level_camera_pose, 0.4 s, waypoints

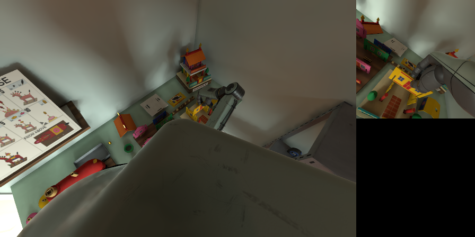R 156 718 511, -7 100 5, -68 -8 73, 0, tips 20 47 148, 30 66 150, 8 65 150, -13 51 68. Base. Head -66 61. Camera 909, 0 87 49, 100 0 0
R539679378493600505432492573000t500500500i500500500m500500500r500500500 B500500500 E500500

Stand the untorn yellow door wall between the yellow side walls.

R542683379495600505432493573000t501514495i499493497m499494497
